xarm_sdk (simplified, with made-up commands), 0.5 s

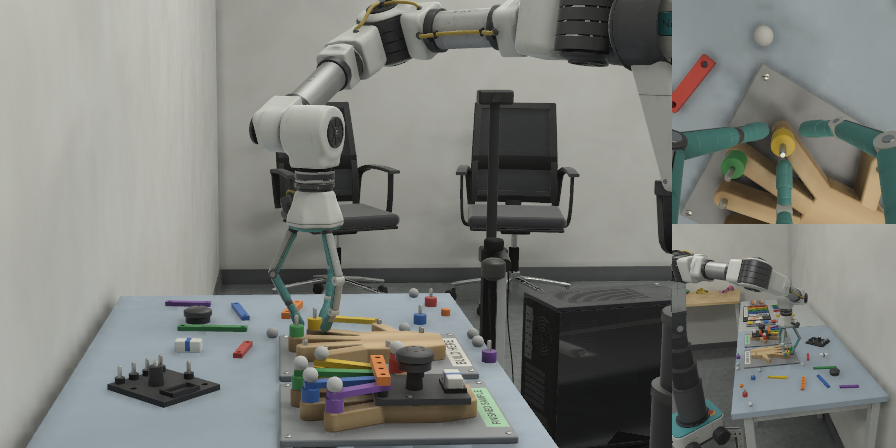R 391 -425 45, 0 0 -100, -83 56 0, 34, tips 0 -23 199, 20 11 200, -21 13 199. Base. Camera 1352 867 458, -60 -78 -16, -79 61 0
arm.set_servo_cartesian([391.1, -424.8, 45.1, 179.8, -0.1, -123.8])
arm.set_gripper_position(167)
arm.move_thumb(0.0, -22.7, 199.2)
arm.move_index(20.3, 11.3, 199.8)
arm.move_middle(-21.4, 12.7, 198.9)
base.move(0.0, 0.0, 0.0)

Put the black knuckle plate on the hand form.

arm.set_servo_cartesian([424.4, -420.4, 78.4, 179.7, -0.1, -117.7])
arm.set_gripper_position(193)
arm.move_thumb(0.0, -26.0, 199.2)
arm.move_index(22.4, 13.4, 199.8)
arm.move_middle(-22.6, 12.8, 199.9)
base.move(0.1, -0.1, 0.0)
